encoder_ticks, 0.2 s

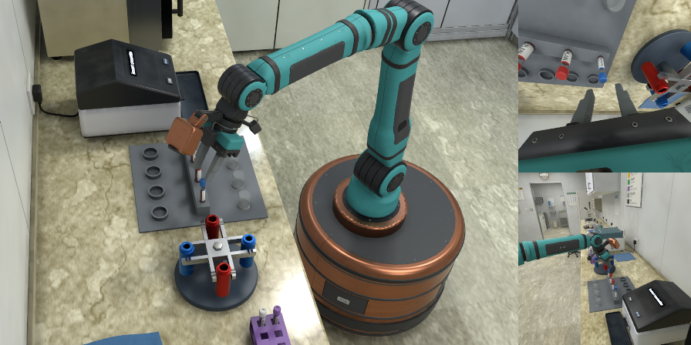R joints -21 3 90 0 61 0, 741 261 147, 41 16 -90, -36 93 0, 38. Camera 1034 1313 1225, -27 -66 -70, -95 31 8
1808,2084,3067,2046,2743,2048,38

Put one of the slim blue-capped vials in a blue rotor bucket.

1808,2083,3076,2045,2735,2049,38
